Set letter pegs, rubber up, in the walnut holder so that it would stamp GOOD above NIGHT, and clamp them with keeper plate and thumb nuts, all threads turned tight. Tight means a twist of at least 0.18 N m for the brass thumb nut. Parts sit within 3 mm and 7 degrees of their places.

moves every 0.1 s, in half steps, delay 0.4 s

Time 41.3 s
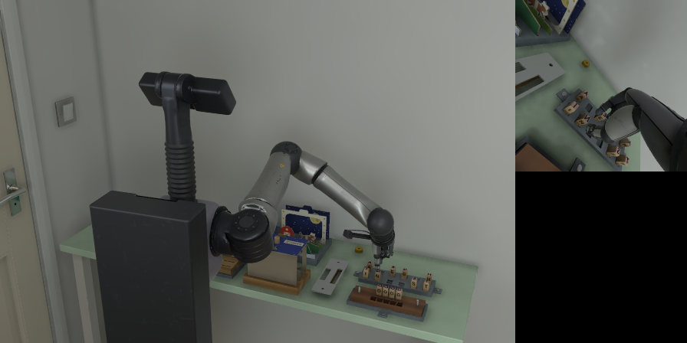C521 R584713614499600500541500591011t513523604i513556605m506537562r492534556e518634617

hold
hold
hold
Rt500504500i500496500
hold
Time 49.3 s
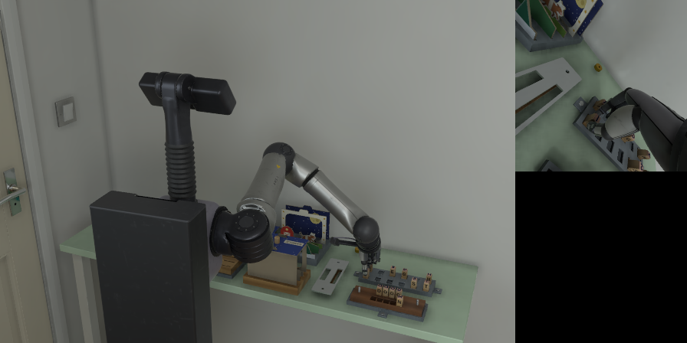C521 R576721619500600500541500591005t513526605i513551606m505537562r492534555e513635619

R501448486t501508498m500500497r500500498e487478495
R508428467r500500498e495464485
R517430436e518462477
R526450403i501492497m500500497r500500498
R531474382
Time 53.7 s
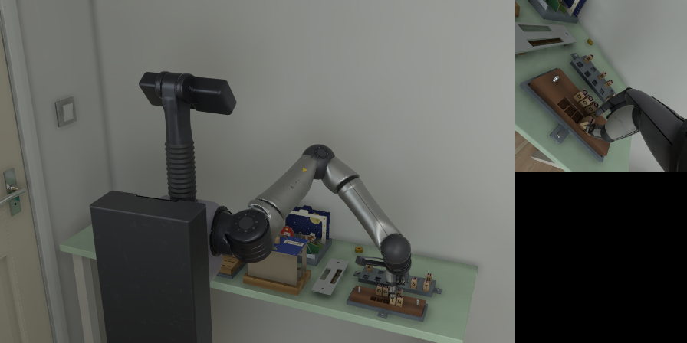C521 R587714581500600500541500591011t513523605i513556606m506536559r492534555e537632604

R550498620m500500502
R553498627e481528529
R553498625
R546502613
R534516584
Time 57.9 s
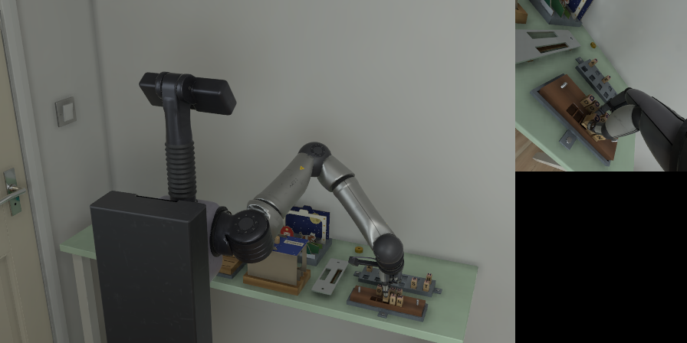C521 R583715583500600500541500591003t513527605i513549606m506538554r492535548e535631605

R500504500
R498508500
R498512500
R498514500
R498512500
hold
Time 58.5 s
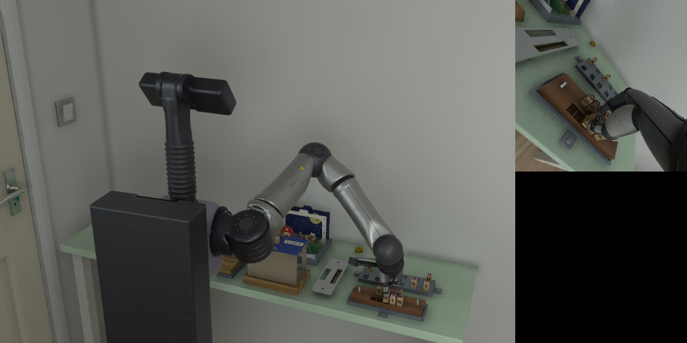C521 R583716583500600500543500590003t513527605i513549606m506538554r492535548e535631605

hold
hold
Rt501505499i501495499
Rt500499500i500499500
Rt500498500i500501500
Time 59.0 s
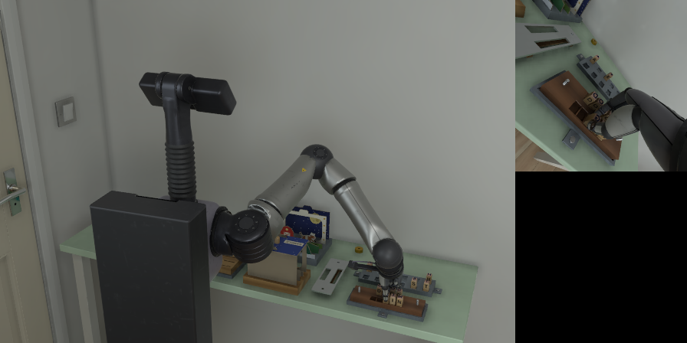C521 R583718583500600500543500590003t513528605i513549606m506538554r492535548e536632605

Rt500497500i500502500
Rt500496500i499504500
Rt500496499i499506499m500500502r500500502
Rt500498499i499504499m500499504r500499504
Rm500500504r500499505
Rm499501503r500499504
Ri500499500m499501503r500500503
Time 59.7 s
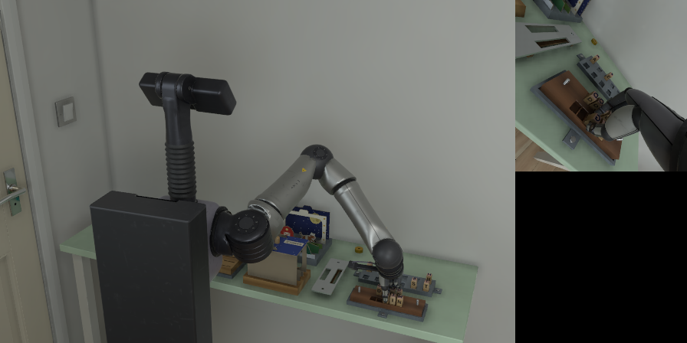C521 R583719583500600500543500590009t512524605i513553606m506538554r492535548e536632605

R498486502i500499500
R498468502m500500502
R502452502r500500501
R505448505m500500501
R523456518
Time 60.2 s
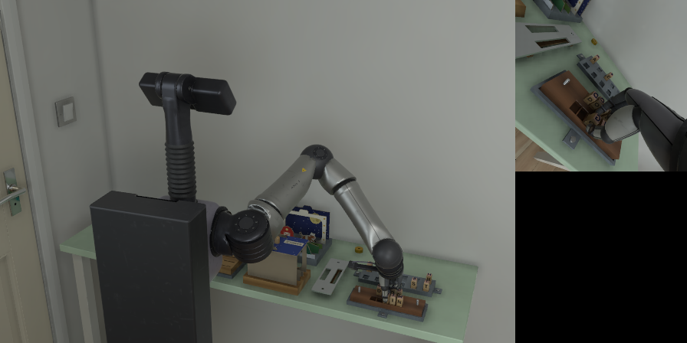C521 R583719583500600500543500590012t513523604i513556605m505538559r492534554e536632605

R548474540
R576488561m500499501
R599496578500498500500
R609498587
R614498592m500500501
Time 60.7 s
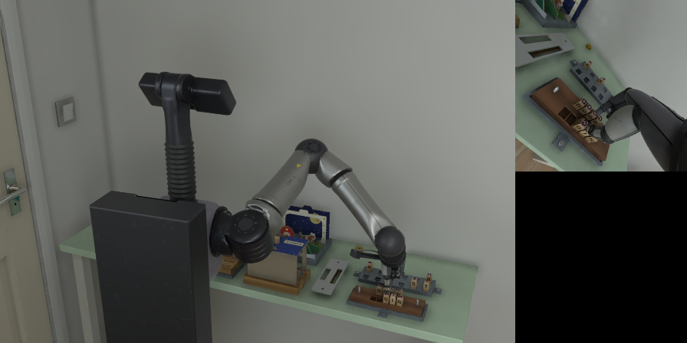C521 R584711584500600500543500590011t513523604i513556605m505537561r492534555e533628605

R609500589
R601502581500500498500
R578518563
R548540540
R522556519
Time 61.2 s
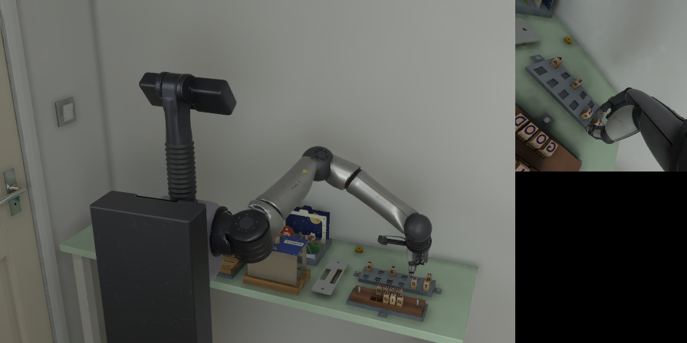C521 R606709600499600499542501591011t513523604i513556605m505536562r492534555e537633605

R507556506
R502544500
hold
hold
hold
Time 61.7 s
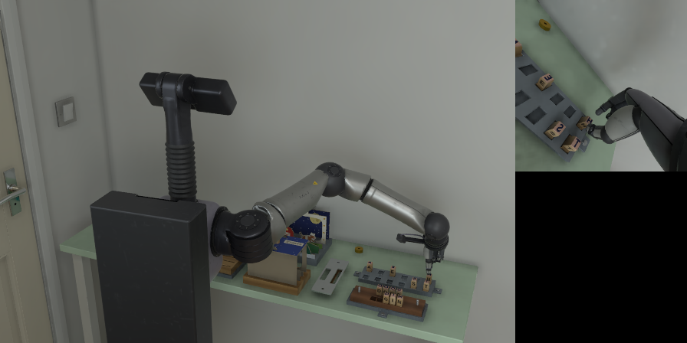C521 R619716611499600499541501591011t513523604i513556605m505537562r492534555e544643602

hold
Rt500503500i500496500
Ri500495500
Rt500503500i500495500
Rt500503501i501495500
Ri501495500
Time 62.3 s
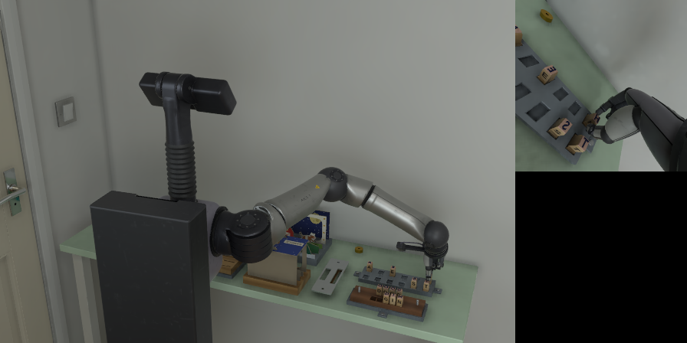C521 R619721611500600500542500591011t513523604i513556605m505537562r492534555e546646601

Rt500499500i500499500
Rt500504498i500495498m500500499r500500499
Rt501507497i501493497m500500497r500500497
R496496499
R496480499t501508498m500500497
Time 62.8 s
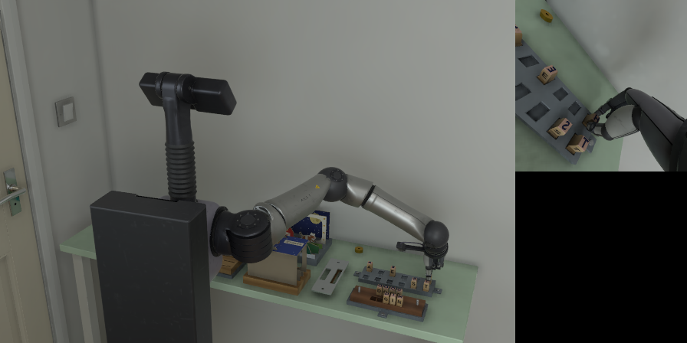C521 R619721611500600500542500591005t513526605i513550606m505537563r492534555e546646601

R493458496m500500497r500500498
R478430487i501493498r500500498
R457416474500498500500t500507499m500500497r500500498
R427430452e452438522
R402456436m500500498r500501498e445442524
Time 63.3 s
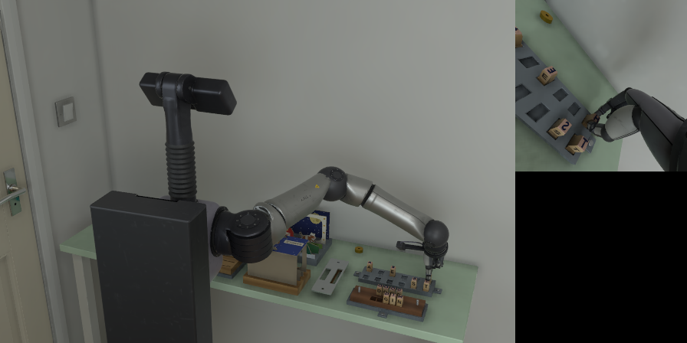C521 R619719611500600500542500591004t513526604i513549605m505537559r492534553e545646602

R386480427
R380492423
R379498421
R380500423t501507498m500500499r500501499
R394500433
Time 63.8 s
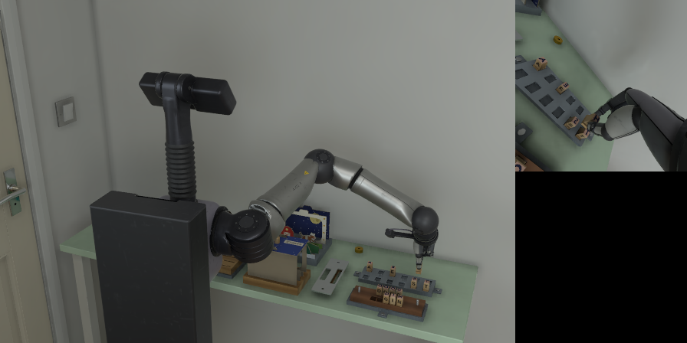C521 R609707604500600500541500591004t512526605i513549605m505537556r492534550e538635605

R414504445
R444520465
R471538481
R489548493
R496546499
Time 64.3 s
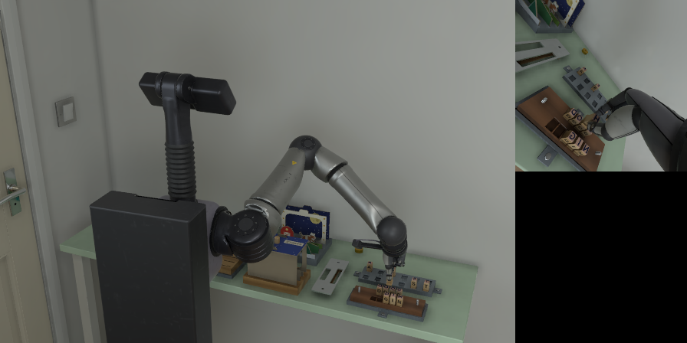C521 R584706588501600500541500591004t513527604i513549605m505537555r492536548e529626607

R498530500
hold
R496504499
hold
hold
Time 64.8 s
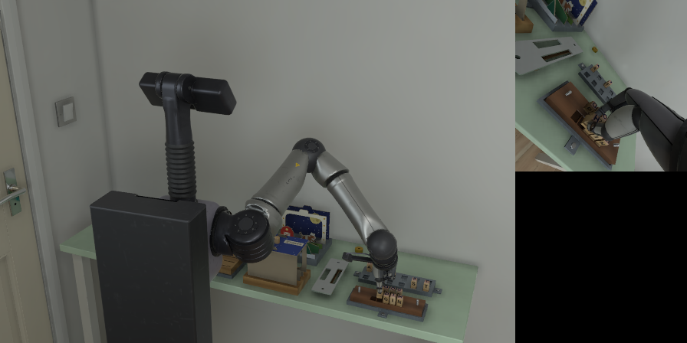C521 R579714584500600500541500591004t513527604i513549605m505537555r492536548e531628607

hold
R500500502500502500500
R502500502500504502500
R502504502
R500506502
R498512500
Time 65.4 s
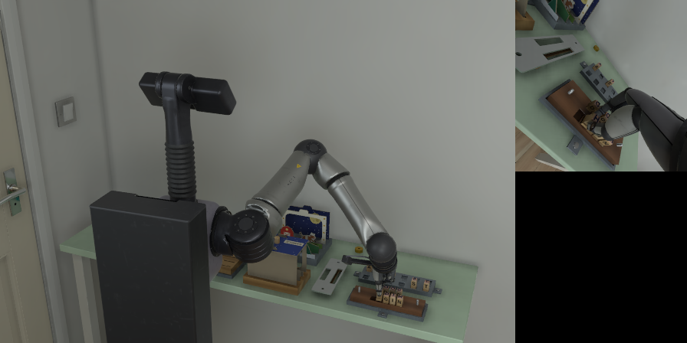C521 R579715584500600500541500591004t513527604i513549605m505537555r492536548e532629606

R498514500
R498512500
hold
hold
hold
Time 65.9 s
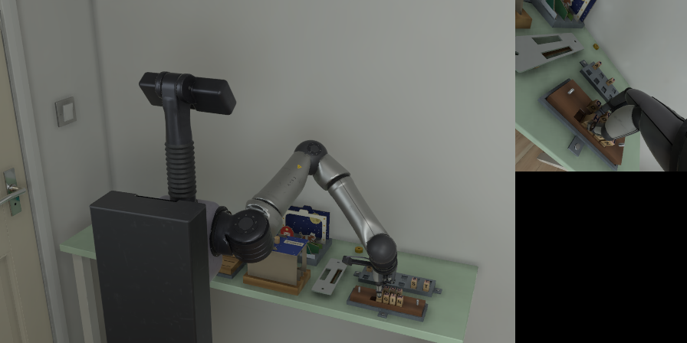C521 R579717585499600500542501591004t513527604i513549605m505537555r492536548e532630607

Rt501505499i500495499
Rt500502500i500498500
Rt500499500i500501500
Rt500498500i500502500
Rt500496500i500503500
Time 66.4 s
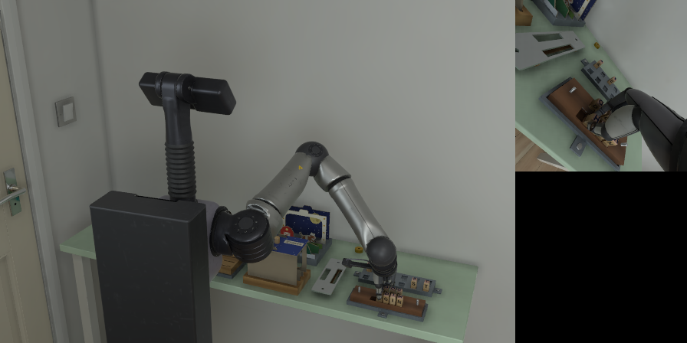C521 R579718585499600499542501591004t513527604i513549605m505537555r492536548e533631606

Ri500503500
Rt500498500i499504500m500500501r500500501
Rm500501503r500499504
Rm500500504r500498505
Rr500499505
R500496500m500501503
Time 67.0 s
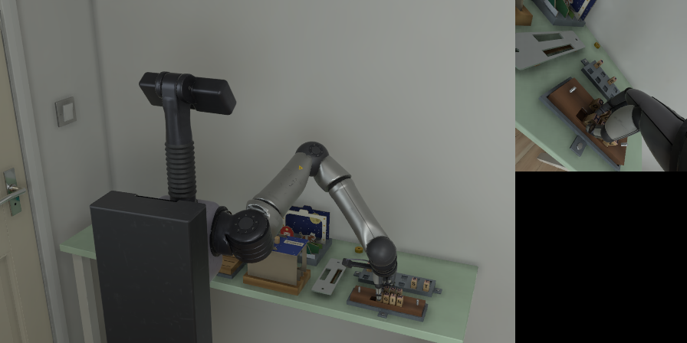C521 R579718585499600499542501591010t512523605i513553606m505537555r492536548e533631606

R500482500m500500502r500500502
R498466500m500500502
R498464502
R500470502m500500502r500500501
R516482510
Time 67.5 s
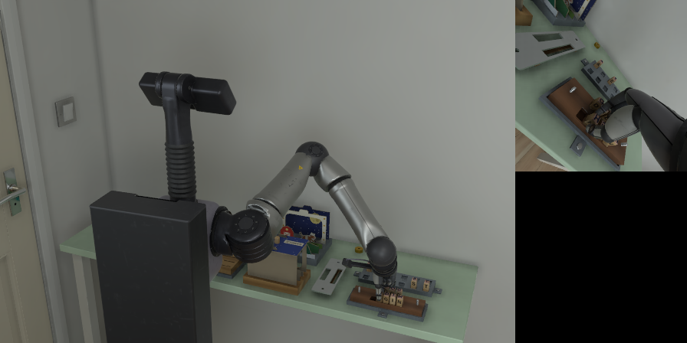C521 R579718585499600499542501591011t512523605i512556606m505538559r492534554e533631606

R539490519
R570496533500500498500m500499501
R596500547500498498500
R615500555
R622498559
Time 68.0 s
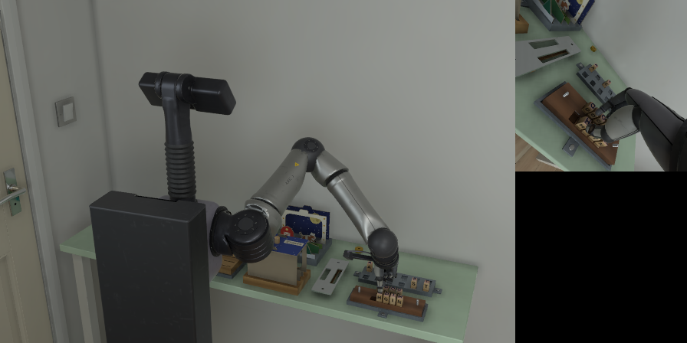C521 R581713585499600500542501591011t512522605i512556606m506537562r492534556e531628607

R618498558
R605500551
R577516538
R548532523
R522542511
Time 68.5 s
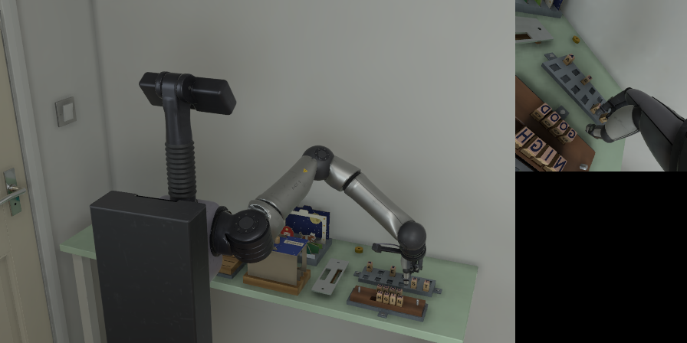C521 R599713594499600500541501591011t512522605i512556606m506536562r492534556e537633604

R507540504
R500528502
R498514502500498498500
hold
hold
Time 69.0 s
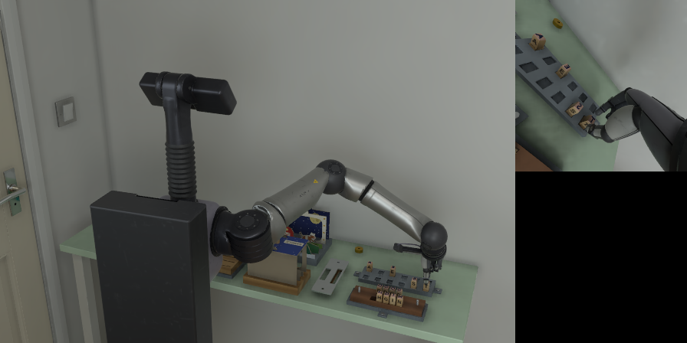C521 R614717601499600499541501591011t512522605i512556606m506536562r492534556e545641601

hold
Rt500505500i501494500
Rt500506500i501493500
Ri501493500
Rt500505500i501493500
Rt501504499i501494498r500500499
